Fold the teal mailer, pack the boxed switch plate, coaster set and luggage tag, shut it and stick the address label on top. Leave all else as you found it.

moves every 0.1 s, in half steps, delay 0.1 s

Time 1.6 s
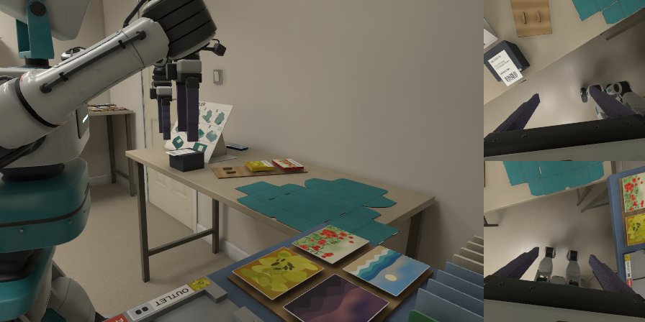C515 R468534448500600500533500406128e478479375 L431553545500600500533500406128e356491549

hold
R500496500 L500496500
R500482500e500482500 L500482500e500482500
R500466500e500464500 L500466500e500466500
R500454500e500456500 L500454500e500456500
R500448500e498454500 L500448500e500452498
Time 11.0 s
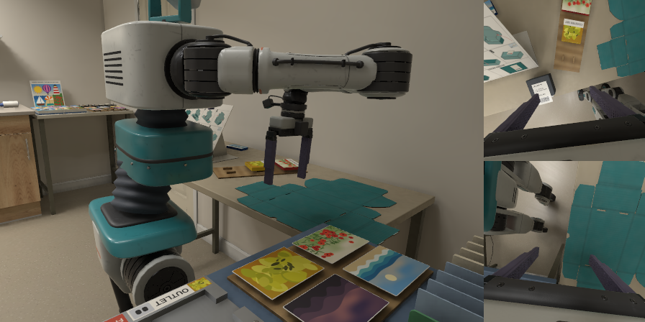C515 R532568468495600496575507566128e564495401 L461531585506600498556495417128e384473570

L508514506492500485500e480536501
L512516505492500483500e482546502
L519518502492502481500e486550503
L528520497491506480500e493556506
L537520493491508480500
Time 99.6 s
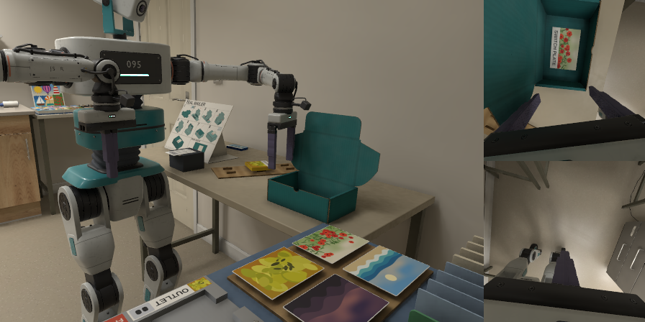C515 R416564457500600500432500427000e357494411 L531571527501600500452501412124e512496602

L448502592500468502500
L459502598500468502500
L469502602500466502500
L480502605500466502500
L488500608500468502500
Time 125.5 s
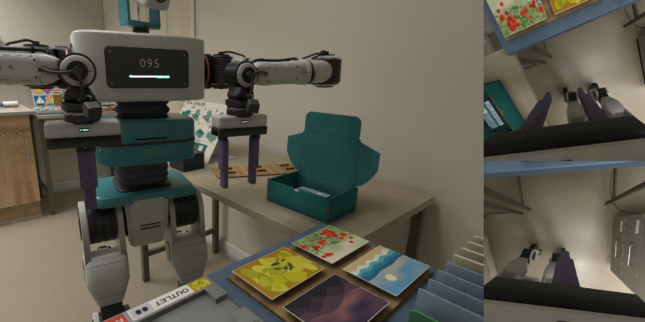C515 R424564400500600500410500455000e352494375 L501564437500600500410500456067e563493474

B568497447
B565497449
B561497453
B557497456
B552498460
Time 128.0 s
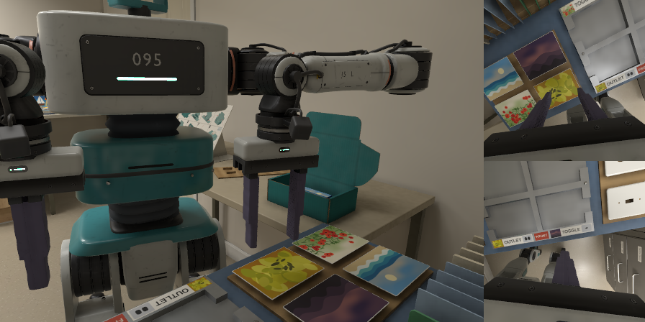C515 R440564342500600500410500457000e371494319 L517564378500600500410500457067e580493424

B500500566
B500500570
B500500573
B500500576
B500500578
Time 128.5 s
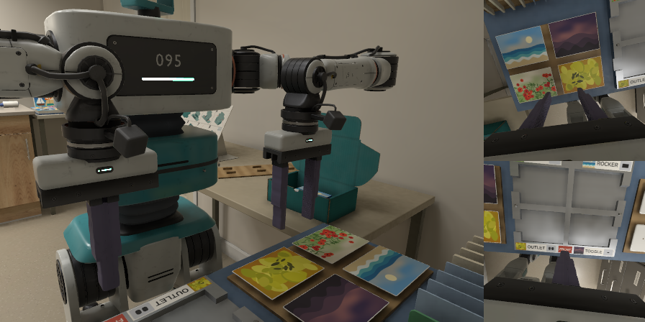C515 R464564344500600500424500435000e404494303 L529564399500600500424500435067e576493460

B500500580
B500500582
B500500583
B500500584
B500500585
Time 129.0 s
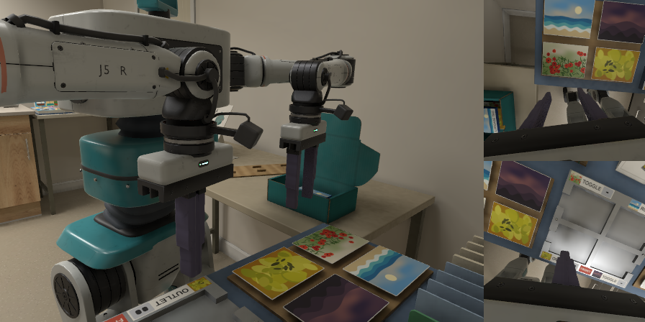C515 R489564353500600500448500415000e445494296 L534564426500600500448500415067e561493499

B500500586
B500500586
B500500586
B500500585
B500500584
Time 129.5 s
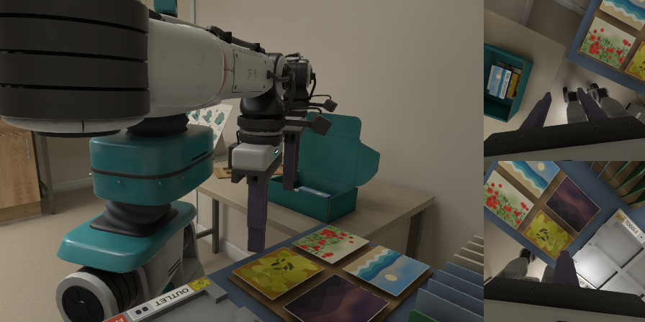C515 R512564372500600500478500402000e489494303 L531564455500600500478500402067e532493532

B500500583
B500500581
B500500579
B500500578
B500500575
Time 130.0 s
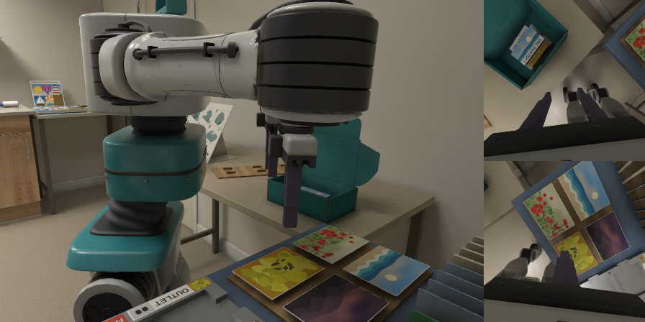C515 R526564395500600500509500400000e525494322 L519564479500600500509500400067e497493554

B500500572
B500500569
B500500566
B500500563
B500500559
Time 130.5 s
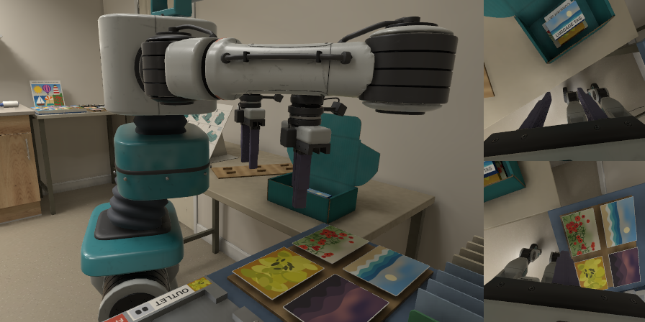C515 R533564417500600500535500406000e550494347 L504564497500600500535500406067e463493563

B500500554
B500500550
B500500546
B500500541
B500500536
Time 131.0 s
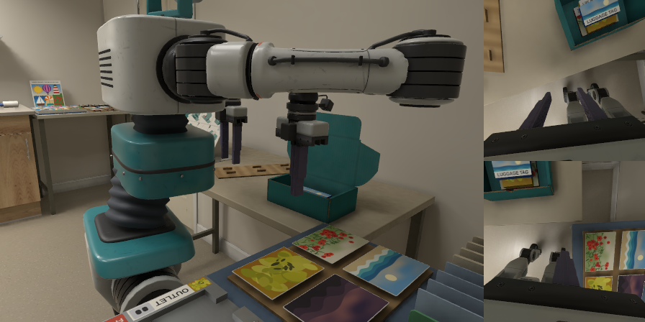C515 R534564435500600500552500415000e564494367 L489564507500600500553500415067e438493564

B500500531
B500500527
B500500522
R500500498 L502500500 B500500516
R501500498 L501500498500502500500 B500500510
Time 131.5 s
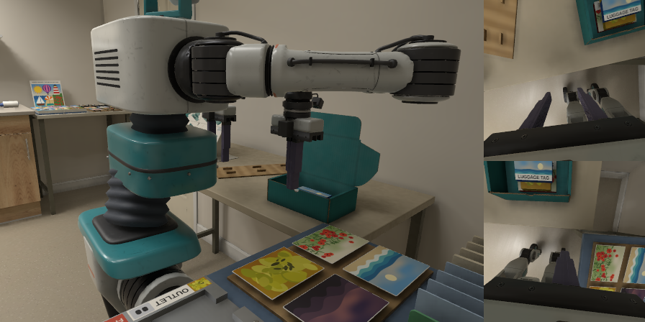C515 R533564444500600500561500421000e569494379 L481564511500600500561500421067e426493563

B500500505
hold
hold
R518492508499484496540 L519492510500516500465
R537484518500470492540 L538484522500532500500
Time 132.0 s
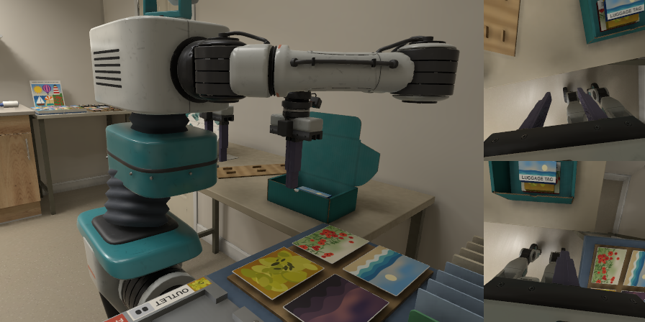C515 R533564445500600500562500422000e570494379 L480564512500600500562500421067e425493562

R550478527500464492540 L552476531500538500500
R556476530498464492540 L558474536500540500500
R561474531498464492536 L562472535500540500500
R561474531500464490500 L562472537502540500500
R561474531500464490500 L562472537502538500500
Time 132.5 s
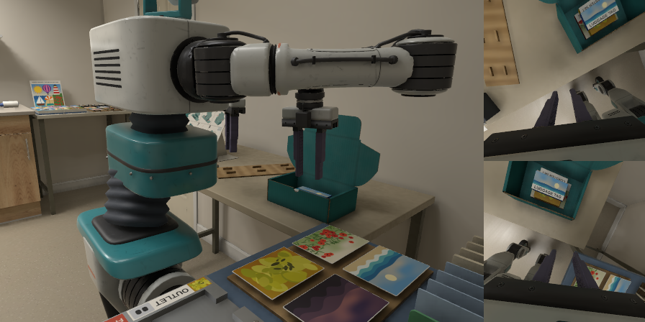C515 R548558452508600500585493448046e570491383 L496557520500600499528500404032e433490561

R561474531500464492500 L562472537500538500500
R561472531500464492500e499482506 L562474537500540498500e535486490
R560474529500464490500 L564474534501540498500e538482487
R558474529500464490500 L562472535502540500500
R559474531500464490500 L562472537502538500500
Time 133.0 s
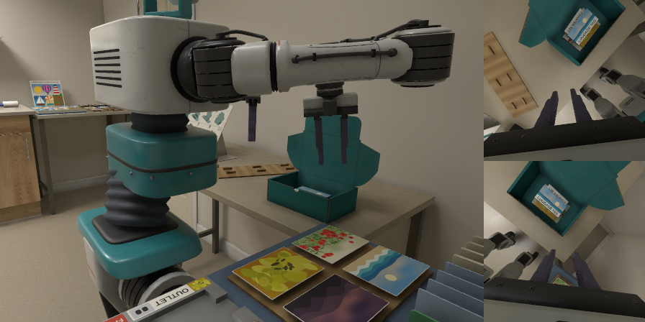C515 R564550461515599504597486479046e570487385 L513550530500600499491499400032e444487558

R561474531500464490500 L564474536501538498500
R561474531500464492500 L564476536501540498500
R559472531502464491500 L566480536500540500500
R559474533502464489500 L566486534500540500500
R560476535500464490500 L567496531501540498500
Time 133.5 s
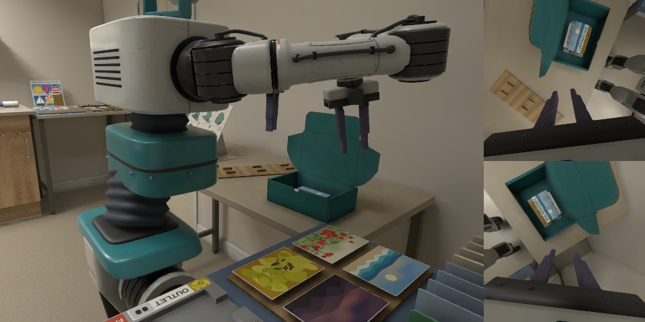C515 R580543469521597510597478513046e570486388 L530543540499600499456499410032e459485551

R556476538500464490500 L569502531501538498500
R550478546500464490500e498490527 L559506525502538500500
R545482553500464492500e497486538 L543508517502536500500
R539486559500464492500 L523506511501524498500
R529490561500466490500
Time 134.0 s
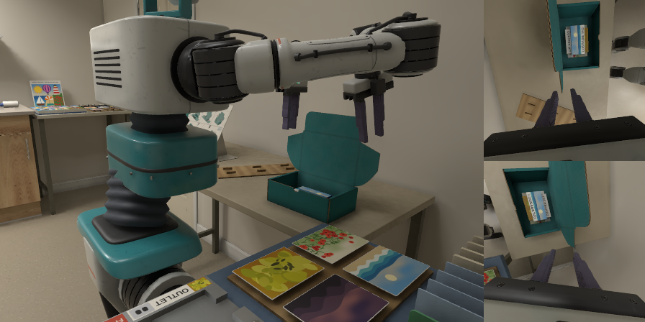C515 R595538482524596517585471544046e569483398 L545544546499600499428499431032e471486541

R518494551500468490500
R513496536500472492500 L500500500
R509498520503480493500
R503500512501488498500
hold
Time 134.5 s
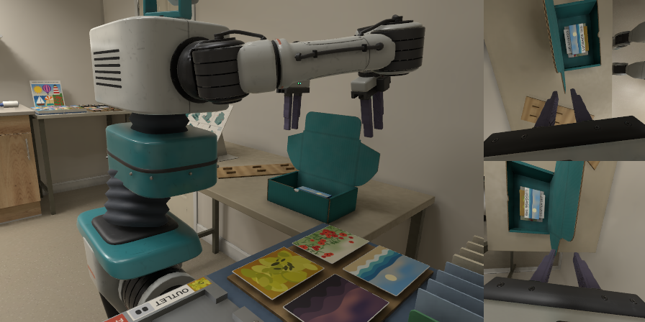C515 R599536492525594523569466564046e568484404 L545544547500600500427500432032e471486541

R500500502
hold
hold
R484500518 L502530501
R468500538 L503558503e499524504
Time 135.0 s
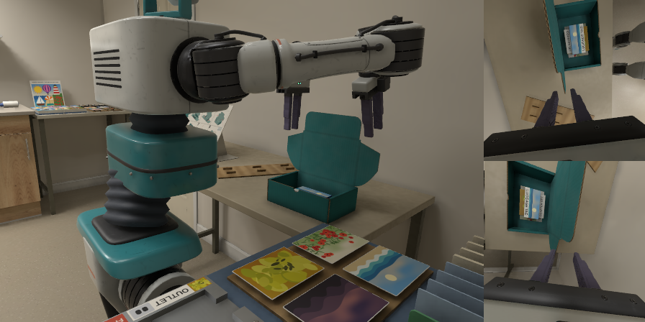C515 R598536493525594523569466564046e568484404 L545545547500600500427500432032e471486541

R453502554 L500566502e497524505
R448502558 L498554500500500500468
R452500550 L498532499
R462498538502500500460 L500510500
R468500512500500500460 L497500497
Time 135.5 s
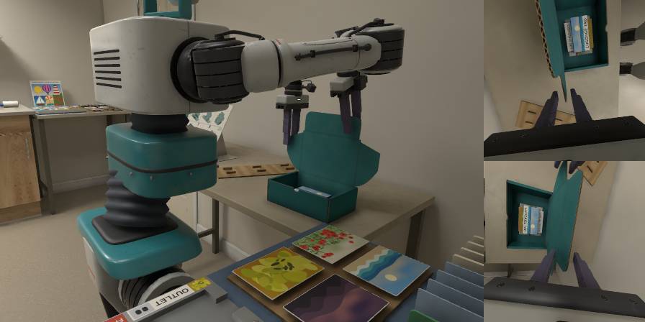C515 R585536507525594523569466564046e565483417 L545558547500600500427500432032e470492542

R473502488500500500460e503490487 L492500492
R477500481e507492476
R484502483501500498460
R489506488509500488500 L500500500500500500500
R497508495519500477500
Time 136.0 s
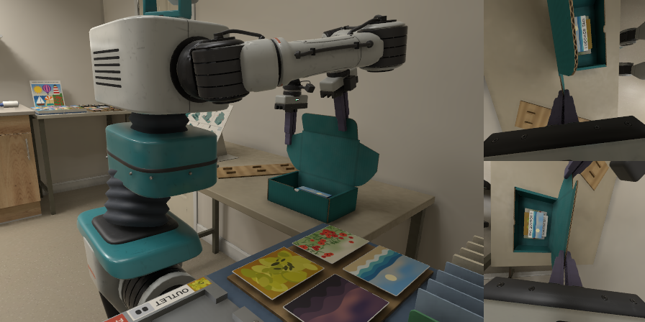C515 R580537504529592526567461563004e566482412 L544558546500600500427500432002e469492544

R497510495525500474500
R497512497525500474500
R499512496525500474500
R499512496525500474500
R499512496525500474500
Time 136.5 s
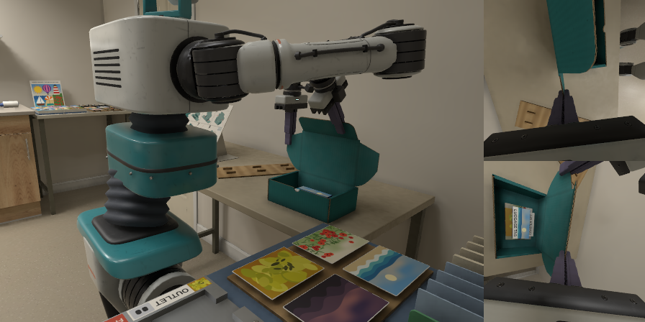C515 R578538503550573546553432550002e569487401 L544558546500600500427501432002e469492544

R499512496523500474500
R499512496523500474500e503524487
R499512496523500474500
R499512496523502474500
R499512496523502474500
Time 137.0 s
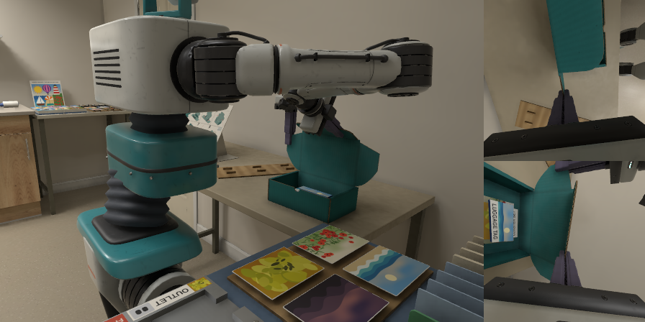C515 R577540502565545561533411530002e570495397 L544558546500600501427501432002e469492544

R499510496523502474500
R499508496520500479528
R502502500501500498500
R502494500483502516500
R491484490475502526500
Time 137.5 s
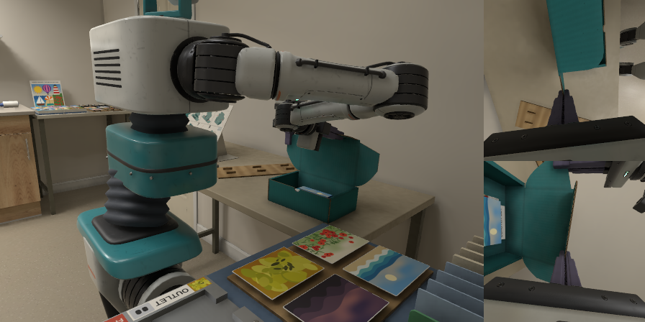C515 R577541501569535564525406524003e570500397 L544558546500600500427500432002e469492544

R480472478475500526500e502440491 Le500500498
R469458472475500526500
R470452468473500527500
R495468462473500527500
R527490457475500526500
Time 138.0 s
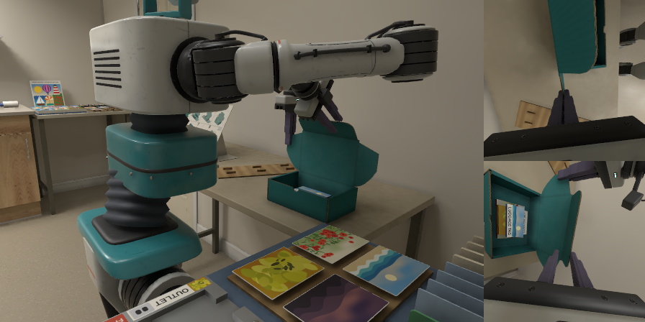C515 R571531495558562553545421543030e570487395 L544558546500600500427500432002e469492544

R543500455477500526500
R545500454477500526500
R545500454477500526500
R548502458477500526500
R552506467477502524500
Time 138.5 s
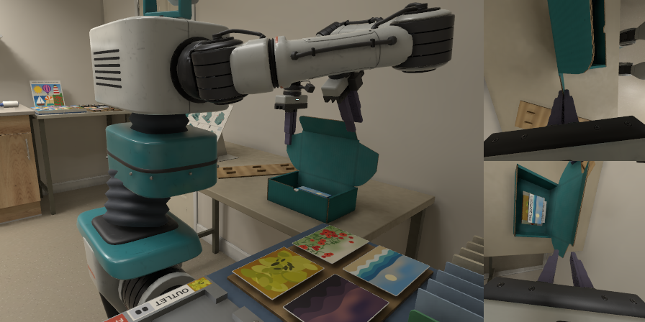C515 R584531481538586535562448558030e569482384 L544558546500600500427500432002e469492544

R555510481477502524500
R552516504477500524500
R549524523477500524500
R540536530475500524500
R531548526477500524500e488508604
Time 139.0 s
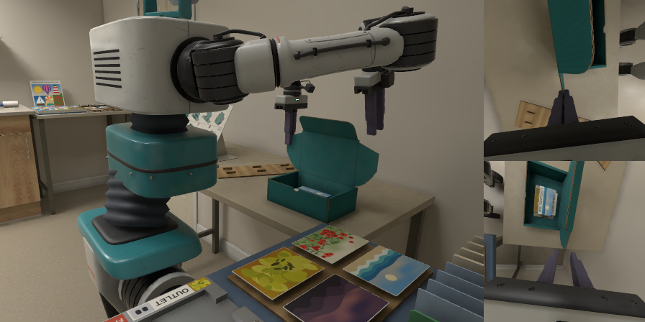C515 R597536483515598514571479567030e568482401 L544558546500600500427500432002e469492544

R521556518476500522500e478512600
R512562509478500520500
R505564505486502511500
R504562501497502503500
R504552499
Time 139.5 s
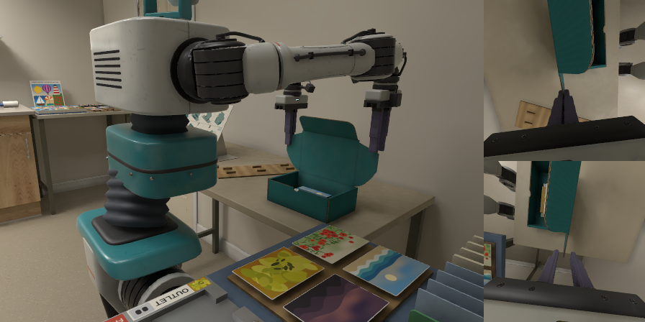C515 R600552486500600499573501568030e564489420 L544558546500600500427500432002e469492544

R502538500
R500520502
hold
hold
R500500500500500500470
hold
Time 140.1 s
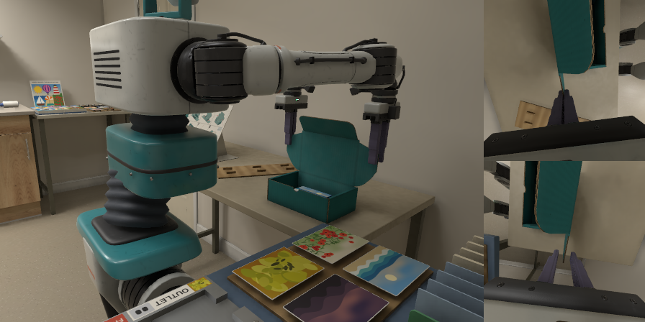C515 R600558486500600500573500568030e565491419 L544558546500600500427500432002e469492544

hold
hold
hold
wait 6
R500500502
hold
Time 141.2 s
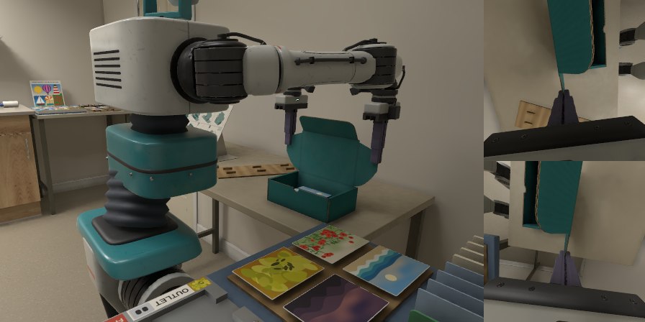C515 R600558486500600500573500568002e565491420 L544558546500600500427500432002e469492544

hold
hold
R495500497500512500500 L497500497500488500500
R492500494500524500500 L494500493500478500500
R490500492500528500500 L494500491500474500500
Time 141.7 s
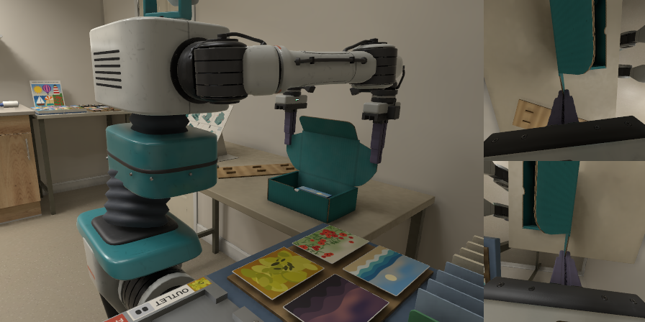C515 R599558485500600500579500562002e565491418 L543558545500600500433500426002e468492544

R490500492500528500500 L493500489500472500500
R488500493500528500500 L495500489500472500500
R486500495500528500500e503490487 L495500489500472500500
R486500495500528500500e504490491 L495500487500472500500
R487500497500528500500 L495500487500472500500
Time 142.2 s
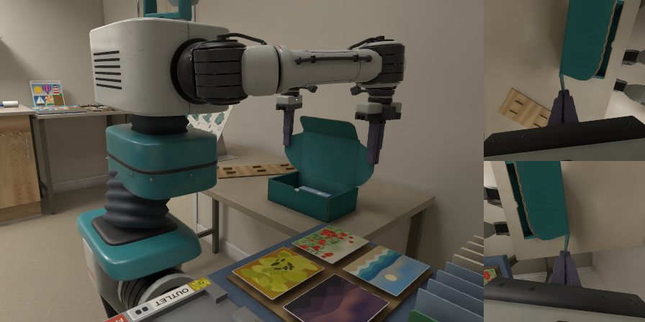C515 R596558483501600500592499539002e567490414 L542558543500600500454501411002e467492546

R487500497500528500500 L495500487500472500500
R485500495500528500500 L494500485500472500500
R485500497500530500500 L496500484498472500500
R485500499498530500500 L496498484498470500500
R485500499498530500500 L498498484498470500500e500492500
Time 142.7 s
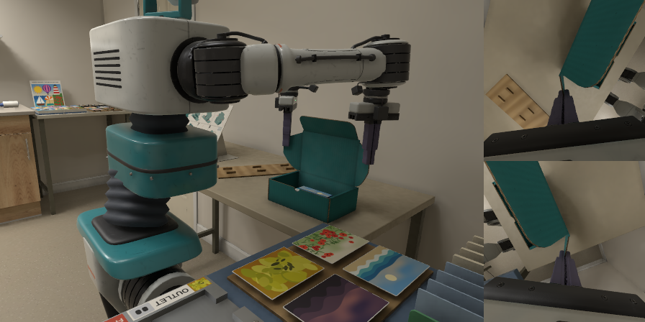C515 R593558482501600500599499512002e567490411 L540558539500600500480500402002e465492547

R484500500500530500500 L498500484500470500500
R484500500500530500500 L500500484500470500500
R484502500500532500500 L498500484500470500500
R484500502500532500500 L500498484500468500500
R484500504498532500500 L502498483500466500500
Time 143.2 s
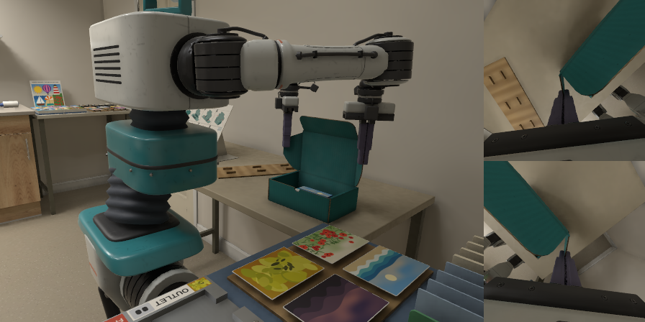C515 R588558482501600500599499483002e568489410 L540558535500600501509500400002e466492546

R485500506498534500500 L504500483498466500500
R485500506500534500500 L507500484500468500500
R484500504500534500500 L505500485500468500500
R485500506500534500500 L504500483500466500500e506494492
R485500508500532500500e497496507 L505498485500466500500
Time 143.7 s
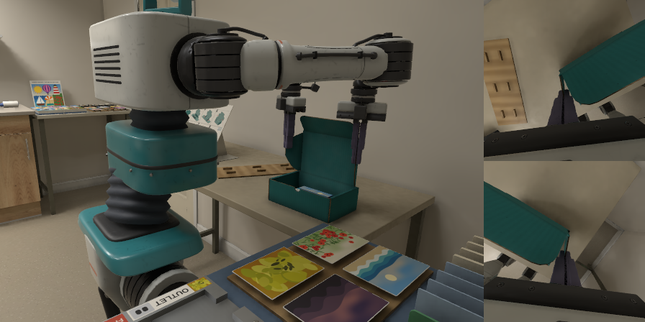C515 R584558484500600500588500453002e568490411 L541558530500600500540500408002e468491545

R488500509498532500500 L507498486500468500500
R488500509498532500500 L509500488498468500500
R488502509500532500500 L509502488500468500500
R488500509500532500500 L509500488500468500500
R488502509501530498500 L507500488501470498500
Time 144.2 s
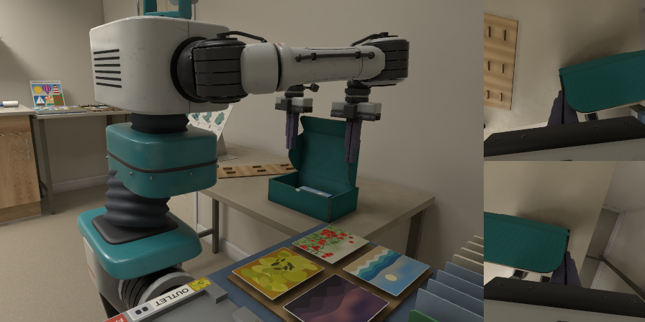C515 R581558487500600500570500429002e567489413 L544558527500600500565500424002e470491543

R485508499510520489500 L497508486510482489500
R484516485520506479500 L486516485520494479500
R481522480523500474500 L479520482525498474500
R481524482523502474500e509500434 L479524482525498474500
R484526483523502474500 L482526486525500474500
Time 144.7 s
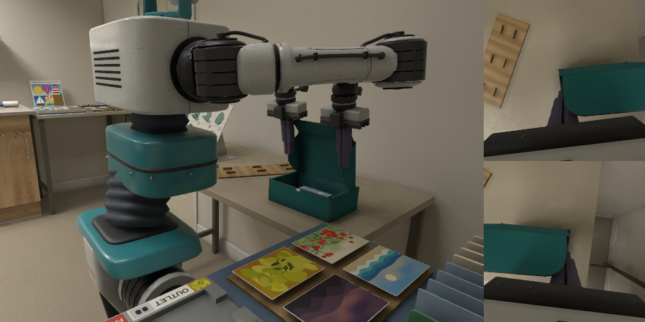C515 R576562484519597517564501423002e570490398 L541562522519597518571499430002e463491548

R486528483523500474500 L482526486523500474500e486498510
R486530485523500474500 L485530487523498474500e497504503
R489530486523502474500 L485530489523498474500
R489532488523502474500 L488532491523498474500
R491532490523502474500 L490532492525498474500
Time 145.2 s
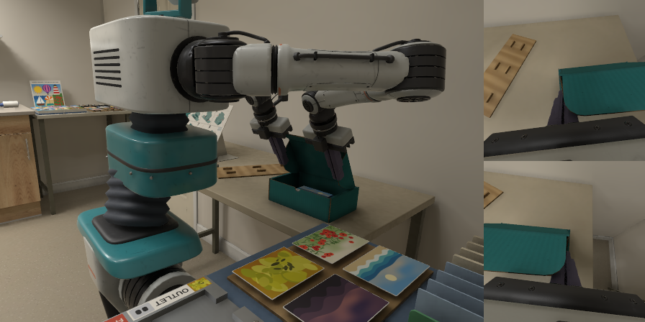C515 R572570480542582538565503424002e570496386 L537570519542582538571497429002e463494549

R494532493525502474500 L492532494525500474500
R497530495521502477516 L492530494523500476500
R497518497513500485500 L497518495513498485500
L500506498
R502500501500502500500 L500500500500500500500
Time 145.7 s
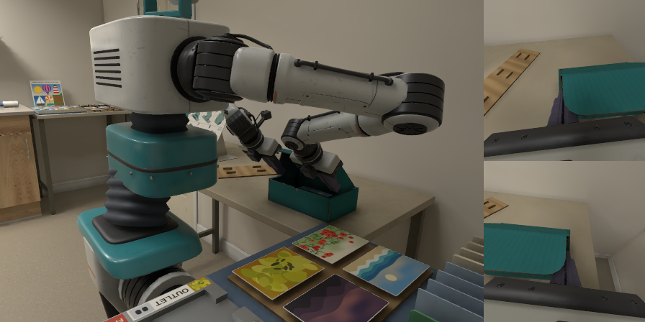C515 R570576479555567550565503424002e569507383 L535576517554567550570496429002e467502545

L500500500500500500500e502494500
L500500500e502494500
R495494497
R474472477500498500500
R463452455496498501500e499474471
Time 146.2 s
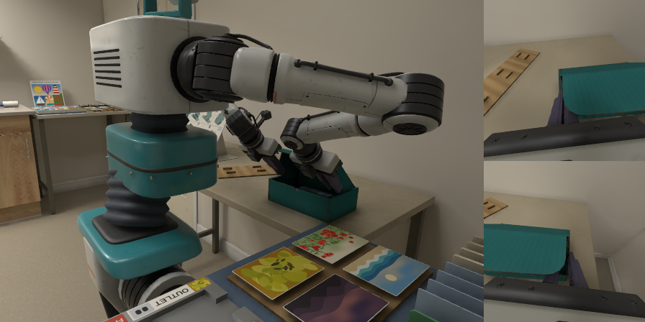C515 R568574477555567550565504424018e569506382 L535576517554567550570496429002e467501545

R496458448488498509500e497452451
R538476450481496515500e491446434
R547484466480486511500
R539484481482476502536
R536478487483470496500
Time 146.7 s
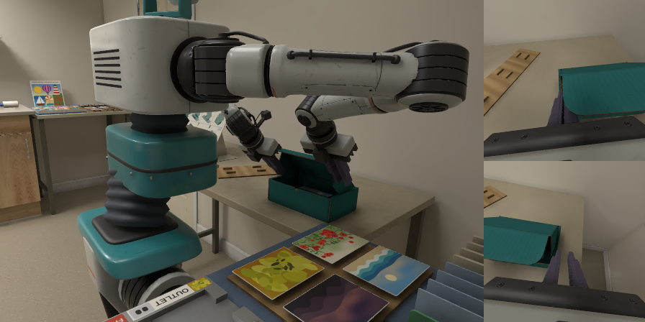C515 R574566466545577544573497431018e567495367 L535576517554567550570496429002e467501545

R538474487482468494500
R535468492482468494500
R530462495482470494500
R521456501482470494500
R514452507482468494500
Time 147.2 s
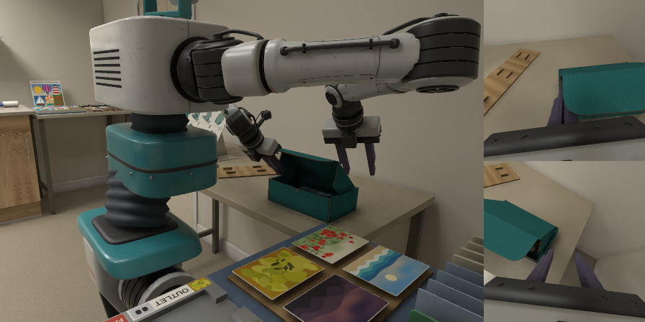C515 R582556465536583543589484457054e564488362 L535576517554567550570496429002e467501545

R505452513482468494500
R498454519482468494500e504464526
R489460525482468494500
R483466533482468494500
R476476539482470494500
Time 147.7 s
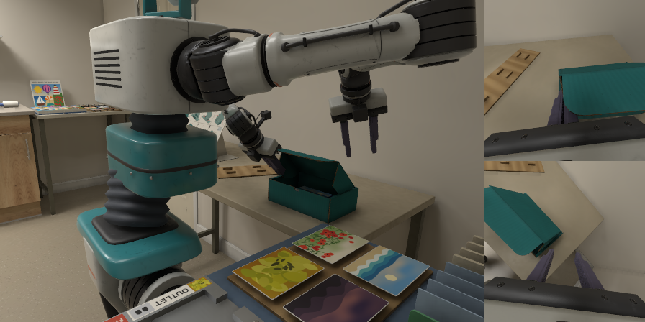C515 R581545470528588539596474489054e566479369 L535576517554567550570496429002e467501545

R473486543482470494500
R471494544484468493500
R469500544484468493500
R469504544482470494500
R469504544482470494500e498480568
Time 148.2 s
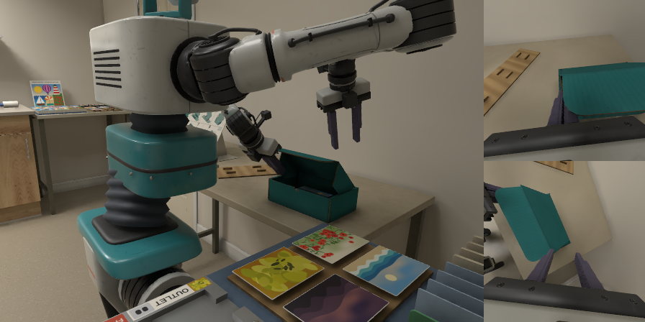C515 R573543482523592531593469522054e567474387 L535576517554567550570496429002e467501545

R467502545483468496500e495482565
R469504542485468495500e491486568
R469508542484470493500e491494566
R471514542484470493500e489500568
R473522535483468496500
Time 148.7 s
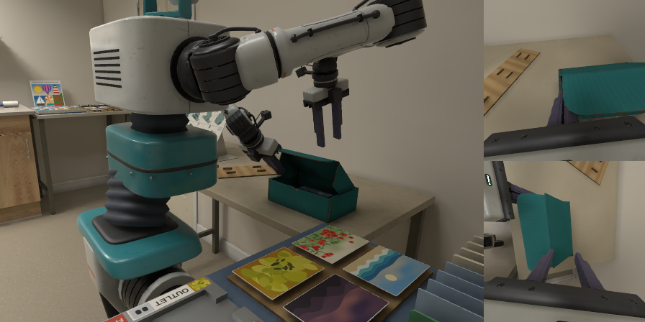C515 R565545494520595522580471553054e565471406 L535576517554567550570496429002e467501545

R482528527485470495500
R492526516491482496500
R497520507
R500512500
hold
